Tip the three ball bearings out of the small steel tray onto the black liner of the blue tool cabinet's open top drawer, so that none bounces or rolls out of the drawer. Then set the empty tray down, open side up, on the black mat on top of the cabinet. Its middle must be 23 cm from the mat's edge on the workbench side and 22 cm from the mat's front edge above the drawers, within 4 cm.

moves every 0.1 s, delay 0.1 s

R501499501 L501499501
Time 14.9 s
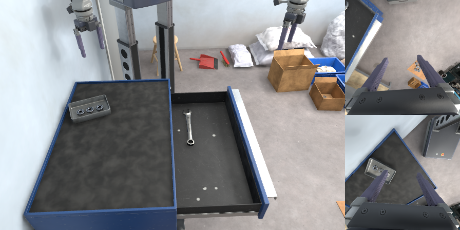C544 R420644496500600500567500574080e430581519 L623644509500600500567500574080e610581531

R502499498499502500500
R504499494497506501493
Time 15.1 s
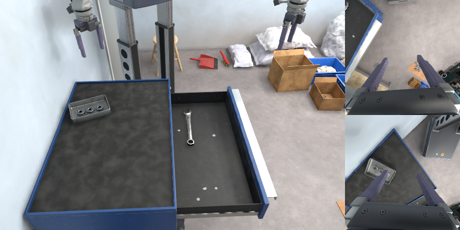C544 R420644496500600500568500574080e430581519 L623644509500600500567500574080e610581531

R507498485492513501500 L500499501
R510497476488521502490
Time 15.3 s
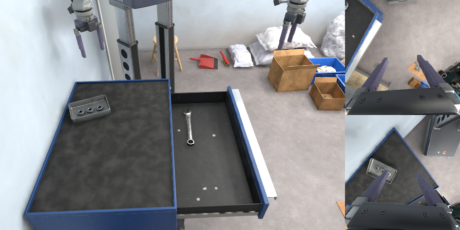C544 R421644494499600496573503569073e432581519 L623644509500600500567500574080e610581531

R510495470485526503500
R509493468484528503494
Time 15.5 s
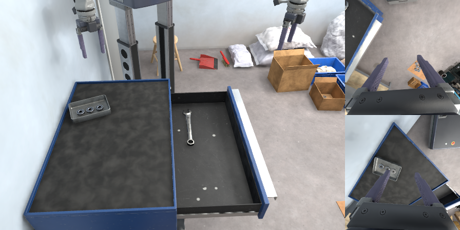C544 R423643488496599487583511555069e435581519 L623644509500600500567500574080e610581531

R506491470484528503500
R503490472484528502495
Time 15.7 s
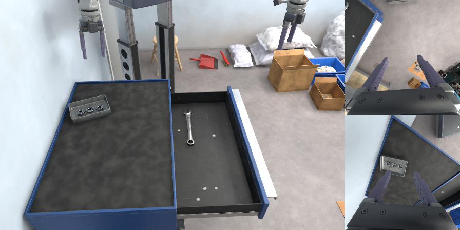C544 R424642482491597478592517536063e439581519 L623644509500600500567500574080e610581531

R500488476484529503500
R499486478483529503495
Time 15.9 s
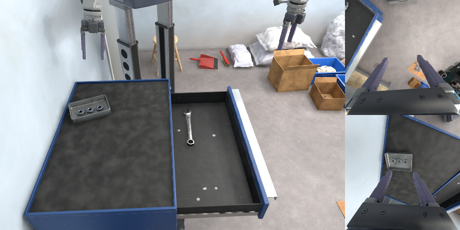C544 R424640476484594470596522516058e442581519 L623644509500600500567500574080e610581531

R498485481483529503500
R495484484483529503495
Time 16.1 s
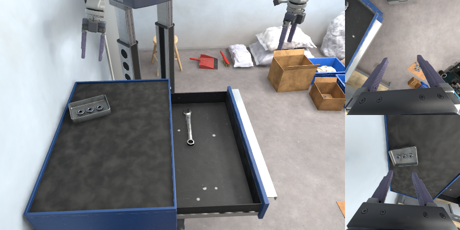C544 R424638472476590464597524495053e446581519 L623644509500600500567500574080e610581531

R494483488484529503500
R493482492484528503495
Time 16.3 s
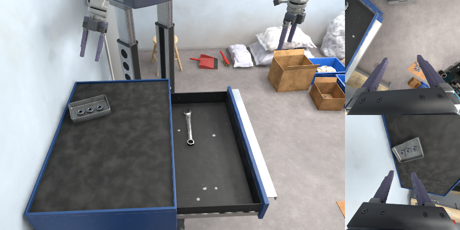C544 R423635470467585460593524474048e449581519 L623644509500600500567500574080e610581531

R493482496483528503500
R493481500483529503494
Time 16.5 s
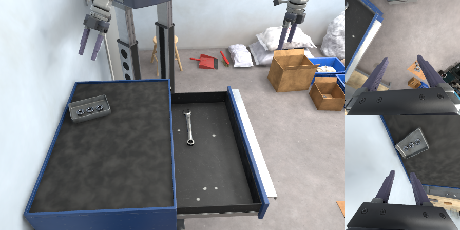C544 R421632468457580458586522455043e453581519 L623644509500600500567500574080e610581531

R494481504483529503500
R494481507484528503495
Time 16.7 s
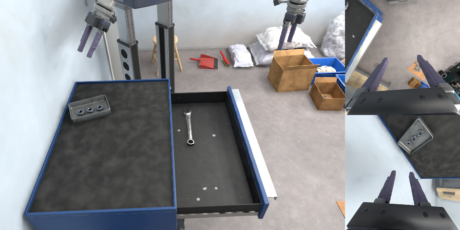C544 R420628469448575459575518437037e457581519 L623644509500600500567500574080e610581531

R495482511484528503500
R496482514484529502500
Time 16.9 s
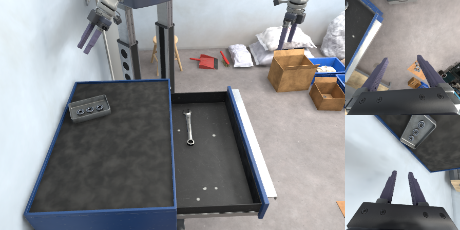C544 R419625471439570462562512422032e460581519 L623644509500600500567500574080e610581531

R498485514486525502500
R499489511490518502500
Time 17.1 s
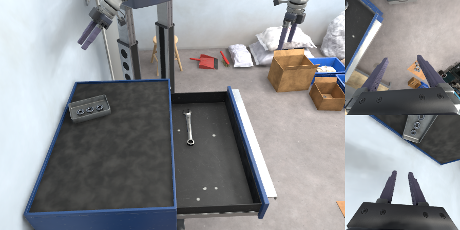C544 R418622473432565467547504412032e463581519 L623644509500600500567500574080e610581531

R500493507494510501500
hold
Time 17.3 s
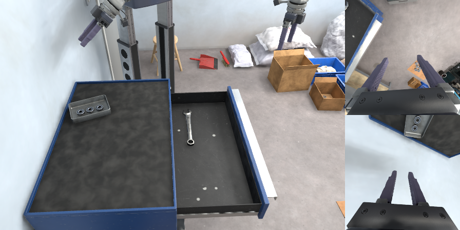C544 R418621474429563469540500408032e464581519 L623644509500600500567500574080e610581531

hold
hold
